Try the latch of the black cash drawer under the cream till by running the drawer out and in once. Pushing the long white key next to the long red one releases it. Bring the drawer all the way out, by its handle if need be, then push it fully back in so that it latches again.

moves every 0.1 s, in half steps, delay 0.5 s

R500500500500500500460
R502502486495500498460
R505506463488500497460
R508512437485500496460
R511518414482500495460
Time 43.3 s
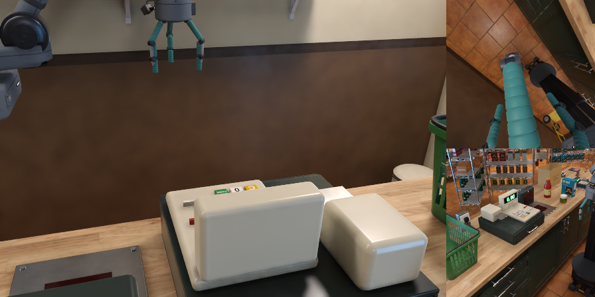C525 R467571542500600500530500405128e414480521

R513520399481500493460
R514520397482500495460
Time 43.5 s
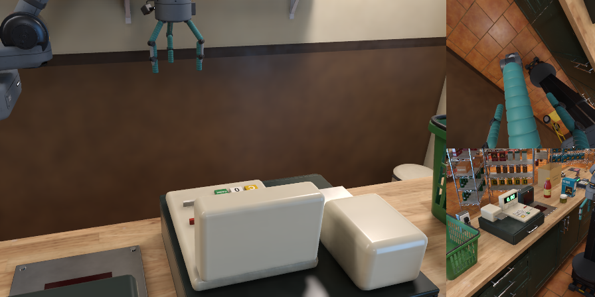C525 R467571541501600500530499405125e414480521

R514520397480502496460
R515520394480502496460
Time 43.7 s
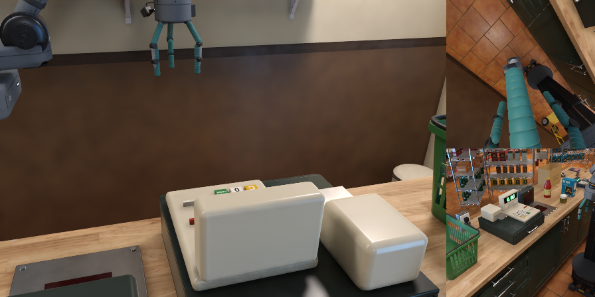C525 R467572536502600494530494405110e414480521

R514520397482500495460
R514520397481500493460
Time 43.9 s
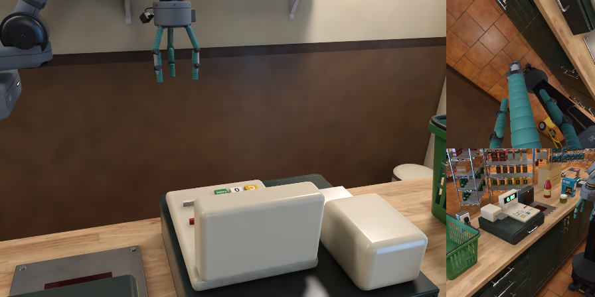C525 R469574526504599488530487405092e414479518

R514520397480500494460
R516522396480500496460
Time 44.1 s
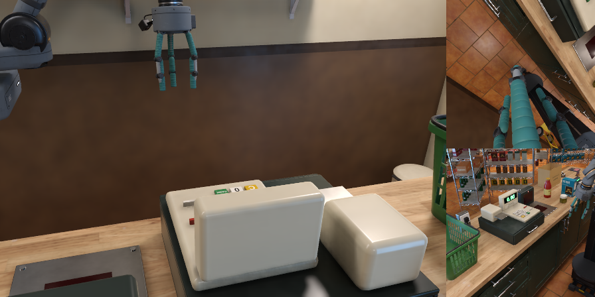C525 R471576515506598481529480406074e414479515

R516522398482500495466
R516522396481500493500
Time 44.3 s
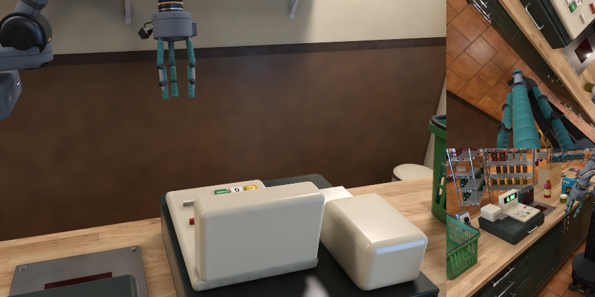C525 R472579503508596474528473408056e416479512

R516522398480500494500
R516522398480500494500
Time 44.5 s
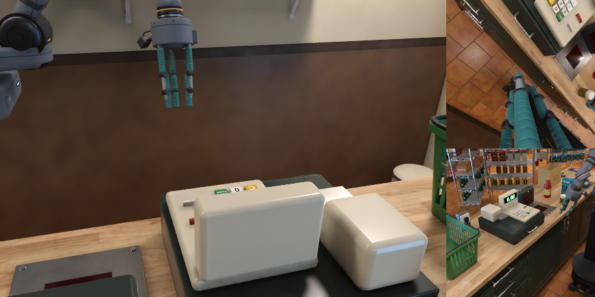C525 R474581492510594468527466410038e417479509

R519524399481500493500
R518524397481500493500
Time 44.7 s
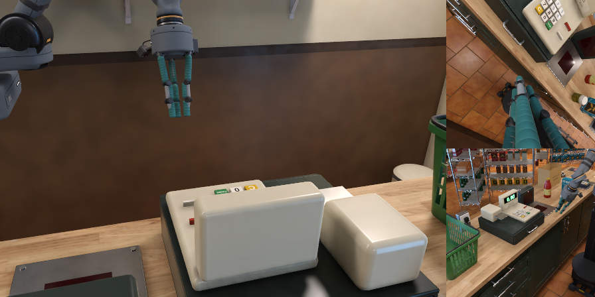C525 R476583480511592462527460412020e419480506

R519524399480500494500
R522526400480500494500
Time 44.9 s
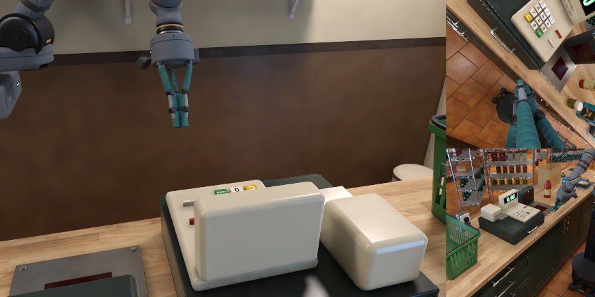C525 R478586469513589456526454415003e422482502

R522526410481500493500
R520522425481500493500
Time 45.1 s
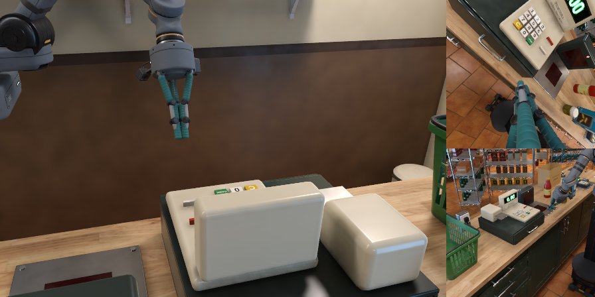C525 R480589458515585449525447419002e425484499

R516516444484500494500
R511510466
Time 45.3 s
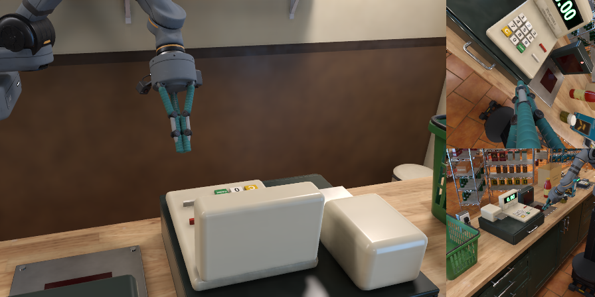C525 R481591449516582445524443421002e429487494

R505504482
hold
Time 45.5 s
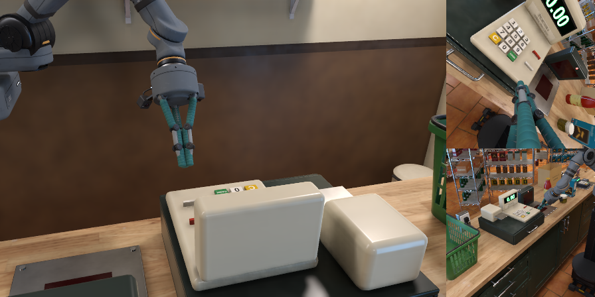C525 R484595436518577438523436427002e433491490

hold
hold
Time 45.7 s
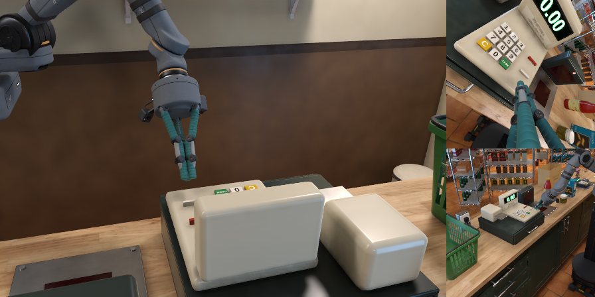C525 R485597429519574435522432430002e436495486

hold
hold
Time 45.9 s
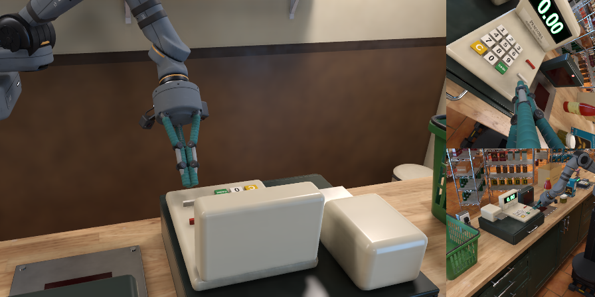C525 R487598425520571432521430432002e438498484

R498502492
R500506485
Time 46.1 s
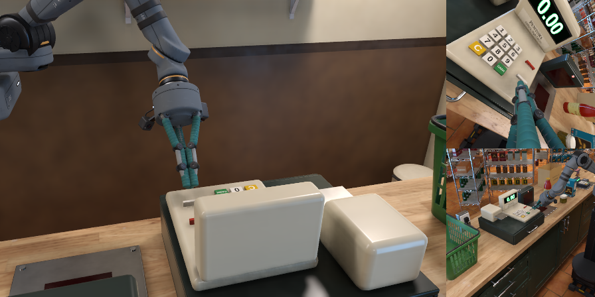C525 R487598424520571432521429432002e438498484

R502508477
R507508472499500498500
R507506472
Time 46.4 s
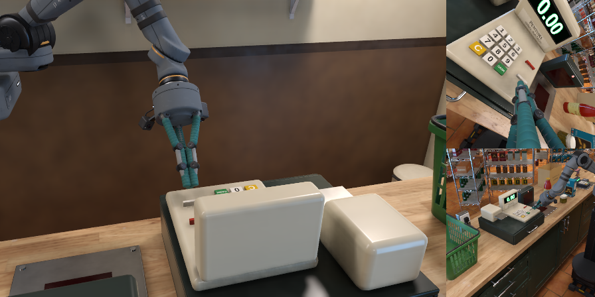C525 R487598425520571432521429432002e438498484

R505504478
R505502482
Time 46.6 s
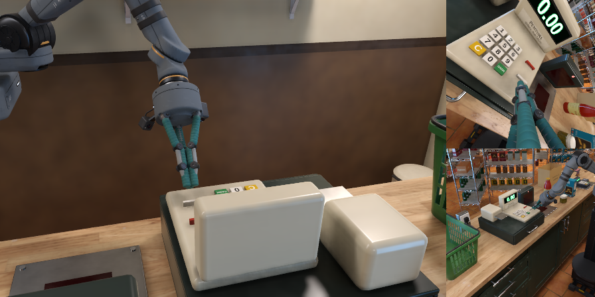C525 R487598424520571432521429432002e438498483

R504500485
R503500488
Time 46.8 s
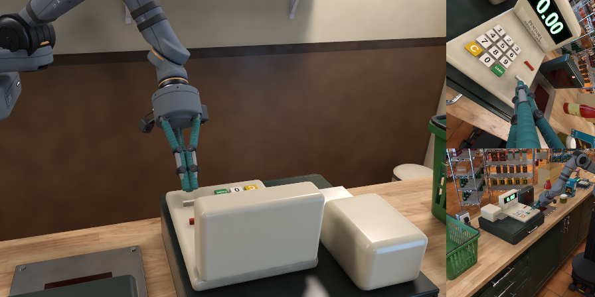C525 R487599422520571432520429432002e439499482

R504500489
R501500497
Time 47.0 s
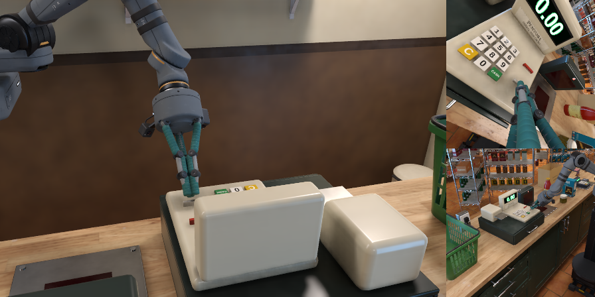C525 R488600419520570432520429432002e439500480

R498496510
R492492530500500500500
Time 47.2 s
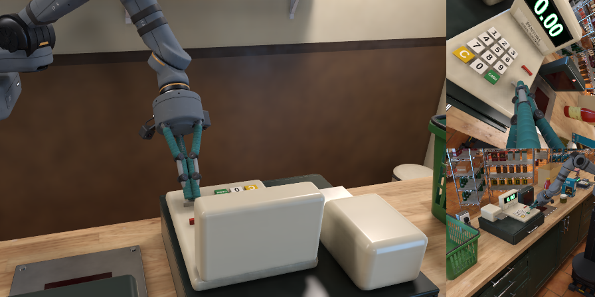C525 R488600417520570432520429432002e439501478

R485488544
R486486546
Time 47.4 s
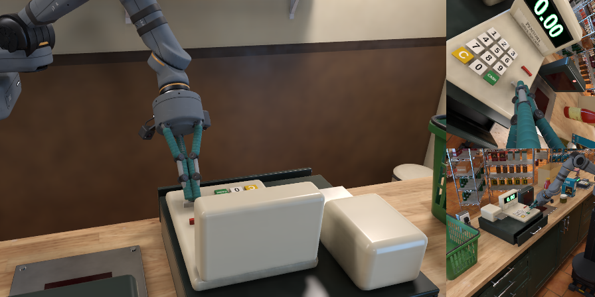C525 R488600416521571432520429432002e439501477

R490488535
R495496518
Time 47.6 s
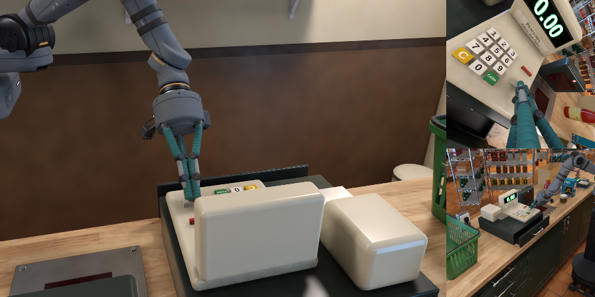C525 R488600416520571432520429432002e439501478

hold
R500500500
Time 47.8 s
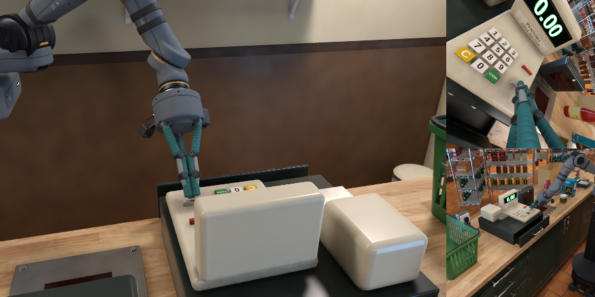C525 R488599418521571432520429432002e439499480

hold
hold
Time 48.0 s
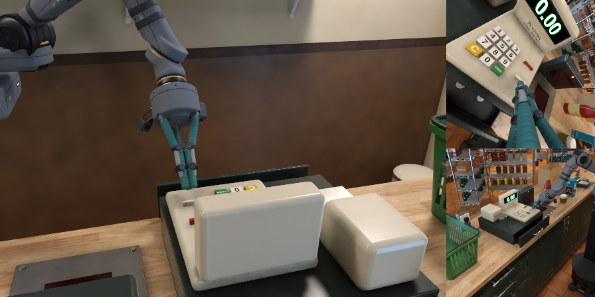C525 R486597424521570432520429432002e437497483

hold
R500494520495500498500
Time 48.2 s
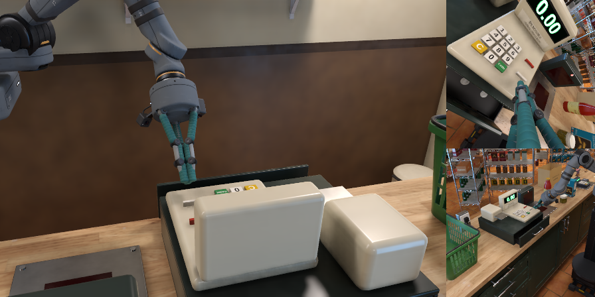C525 R485597426521571432520429432002e437497485

R501488546489500496500
R509488571486500498500
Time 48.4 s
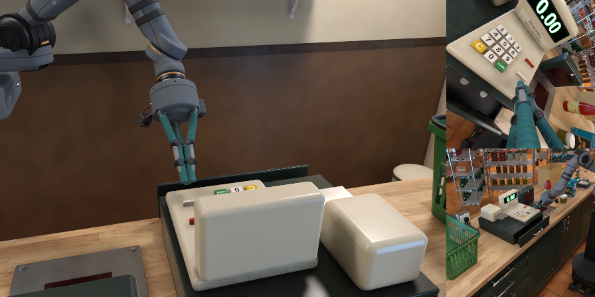C525 R485597426520571432520429432002e437497485

R517492585486500498540
R525498592488502497540
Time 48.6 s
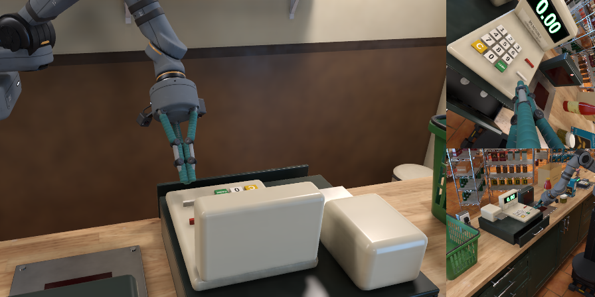C525 R485597427521571432520429432002e437497485

R529504595488502497540
R531510600488500497500
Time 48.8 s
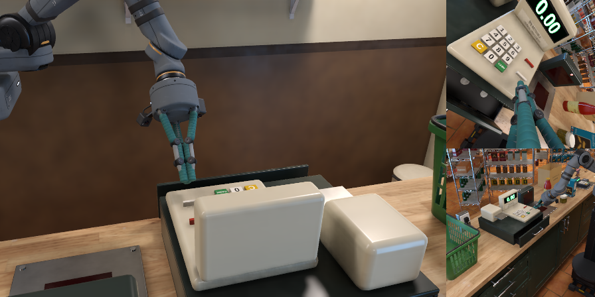C525 R485596428521570432520428433002e437496487

R533516599487500495500
R536526596485500496500
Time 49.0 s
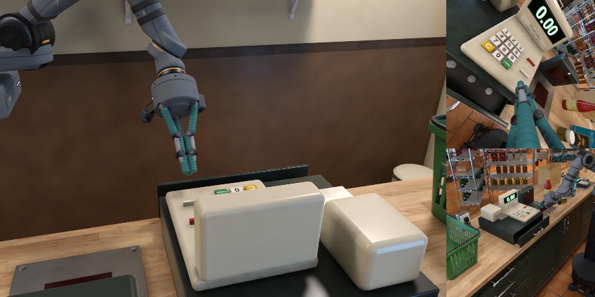C525 R486595433522567429519426436002e437497493

R539536588486498498500
R542552576488498497500
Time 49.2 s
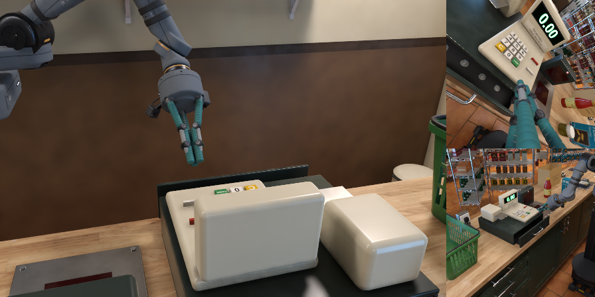C525 R488594445523562425517422440010e439499502

R540566558489498494500
R535574519489498494500
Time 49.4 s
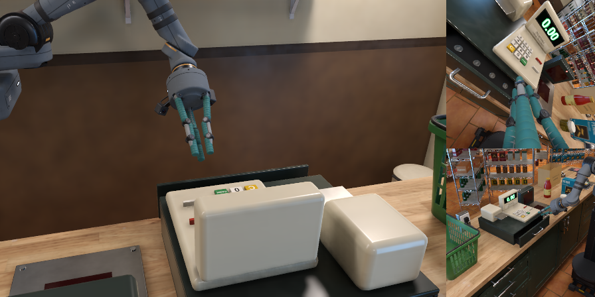C525 R492595456523559422516419444027e440504511

R531574481489498496500
R526560457492498497500
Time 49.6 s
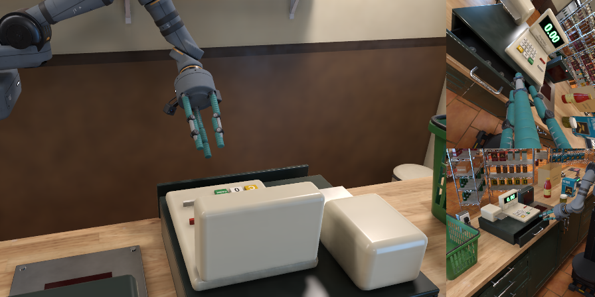C525 R495598467524554419515416448044e443511520

R520542453
R513526461
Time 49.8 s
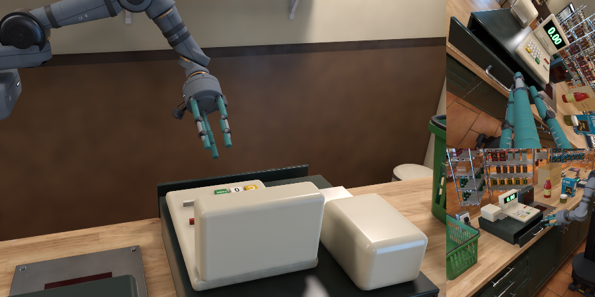C525 R500603476524550417514413453044e445522527

R508514474502498499460
R506506484502498499460
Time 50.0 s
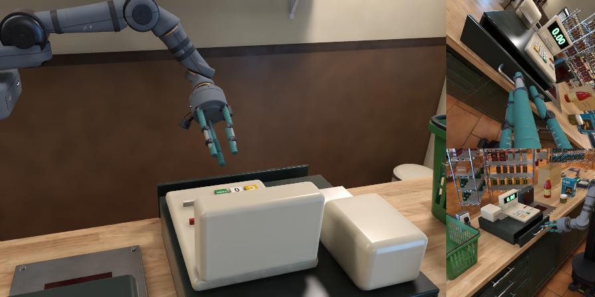C525 R503611479525545414513411457044e447534530

R505504491502500499460
R502502495500500500460
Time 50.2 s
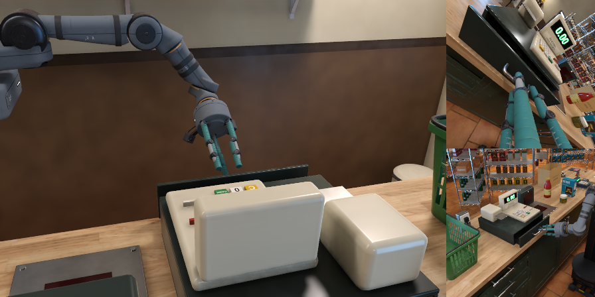C525 R506618475525542413512409460044e448545527

hold
hold
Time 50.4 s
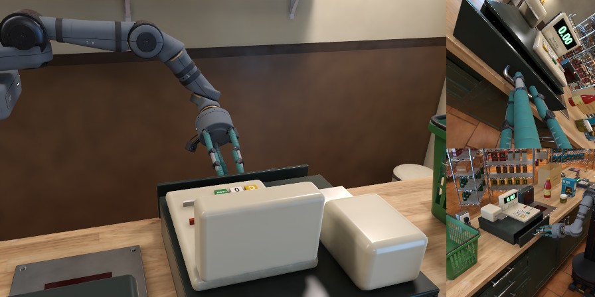C525 R507621471526541413512409460044e449548524

R500498500
hold
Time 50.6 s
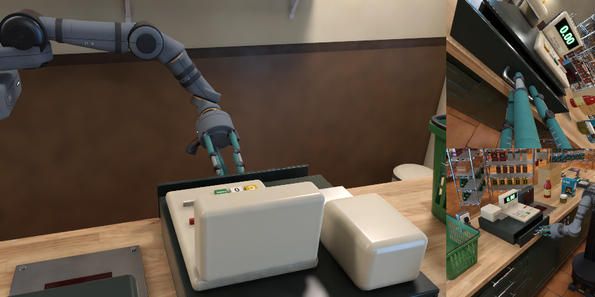C525 R508622469526542413512409460040e450548523

hold
hold
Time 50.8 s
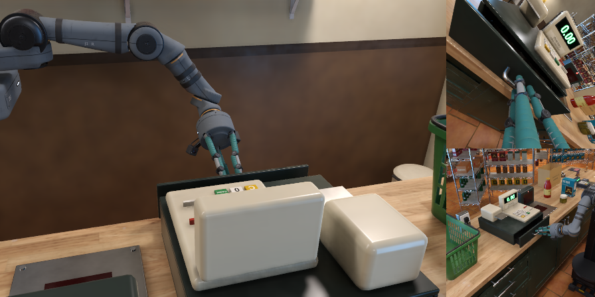C525 R508622468526542413511409460024e450548522

hold
R500496500
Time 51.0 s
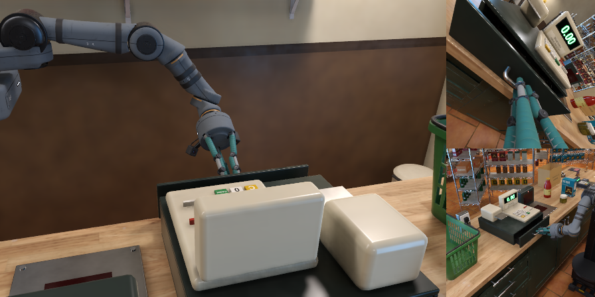C525 R508623468526542413512409460018e450548522

hold
hold
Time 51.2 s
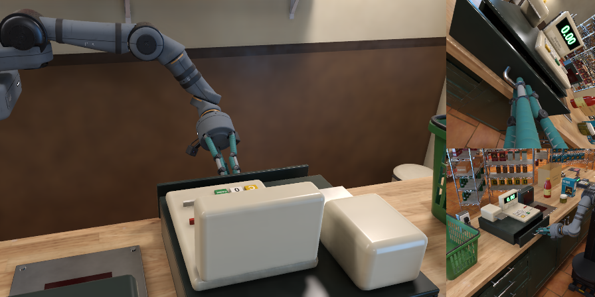C525 R508623468526542413512409460017e450548522

R496496515
R492496530
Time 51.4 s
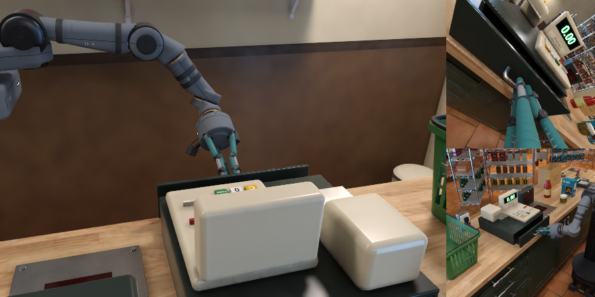C525 R508623468526542413512409460017e450548522

R485496553
R481496573
R476498591
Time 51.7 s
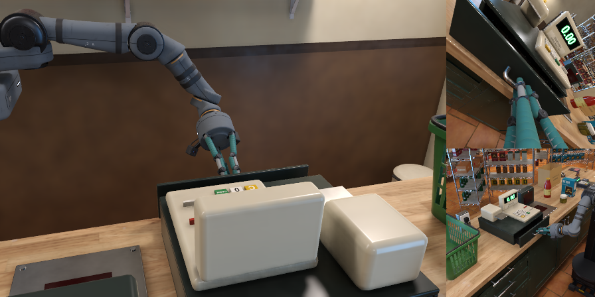C525 R508623468526542413512409460017e450548522

R472498601
R472498606
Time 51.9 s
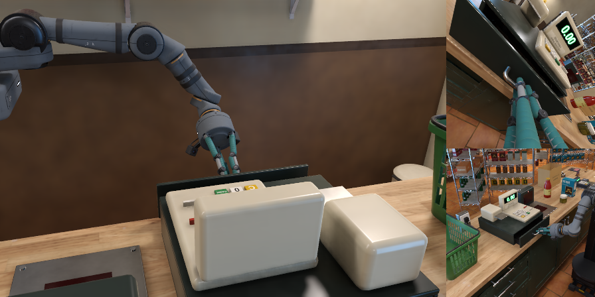C525 R508623469526542413512409460017e450548523

R472498606
R475498602
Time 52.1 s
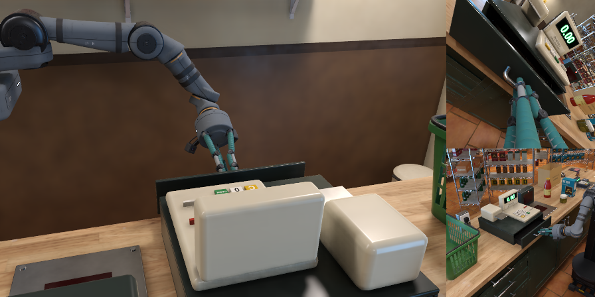C525 R506623474526542413512409460017e449548525

R476498595
R480498580
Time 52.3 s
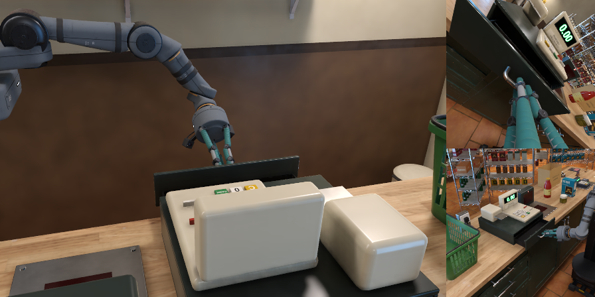C525 R504623483526542413512409460017e447549531

R485498567
R491498546
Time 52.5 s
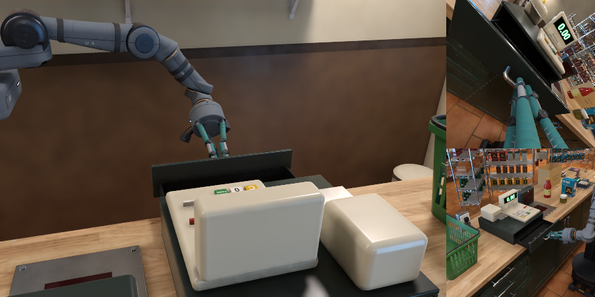C525 R501623493526542413512409460017e444551537

R495498531
R498498519
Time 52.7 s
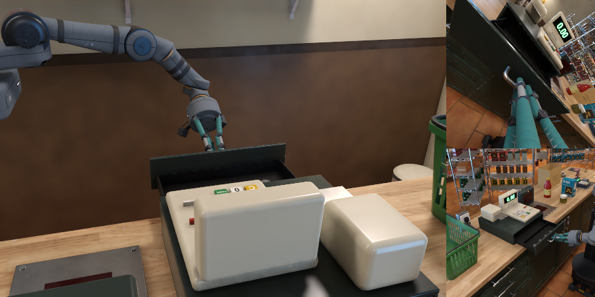C525 R498623503525542413512409460017e440554543

hold
hold
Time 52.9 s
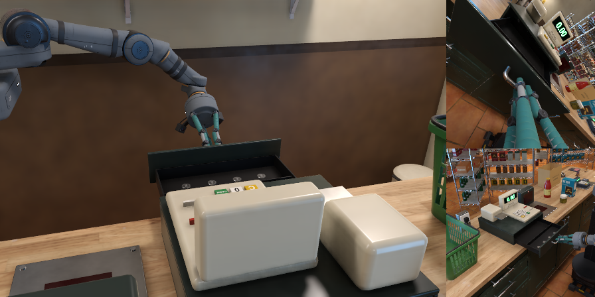C525 R495623510525542413512409460017e437558547

R506498493
R513498472
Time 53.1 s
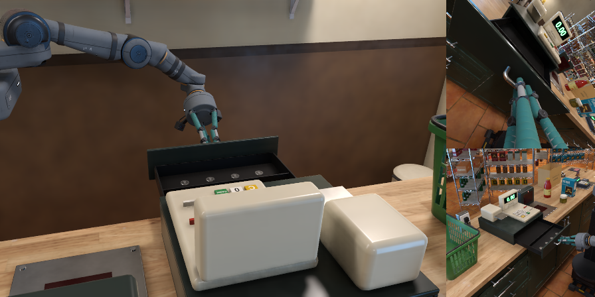C525 R494623513525542413512409460017e435561549

R521498442
R527498419
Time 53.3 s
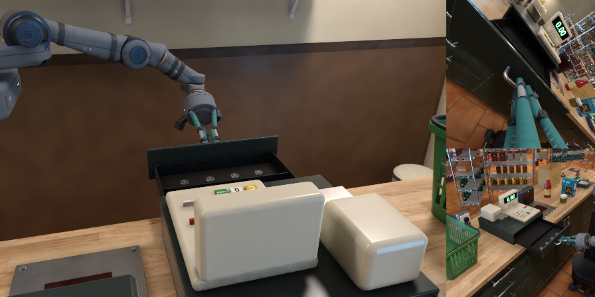C525 R494623514525542413512409460017e434562549

R532498403
R533498399
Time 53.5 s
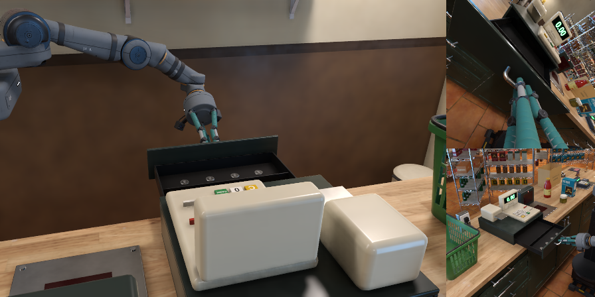C525 R494623514525542413512409460017e434562549

R533498396
R533498394
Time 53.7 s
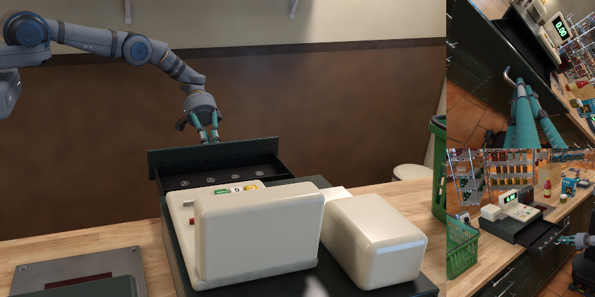C525 R495623512525542413512409460017e435559549

R533498394
R533498394e523496432
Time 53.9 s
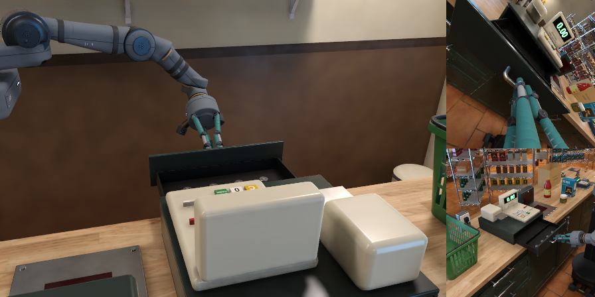C525 R498623502526542413512409460017e439554545

R529498401e519500436
R527498410e514502440
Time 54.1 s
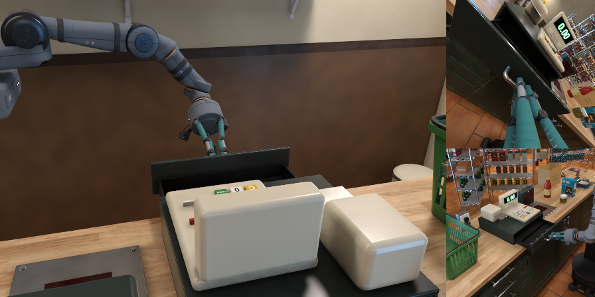C525 R501623492526542413512409460017e443551539

R523498426
R518498439
